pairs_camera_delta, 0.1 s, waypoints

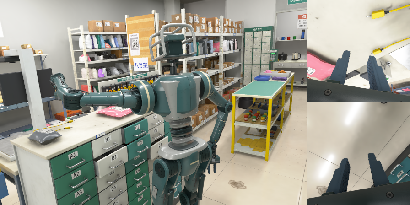R 432 514 1696, 7 97 24, -99 10 -12, 34. L -514 28 1408, 13 77 62, -99 4 15, 32. Base. Camera 1515, -6 -97 -24

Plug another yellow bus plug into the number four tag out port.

R: position x=+0 y=+0 z=+0 rotation rx=+0.0 ry=-0.3 rz=+0.3 | L: position x=-17 y=+13 z=-6 rotation rx=+0.4 ry=+17.7 rz=+4.8 | base forward=+0 left=+0 turn_left=+0.0
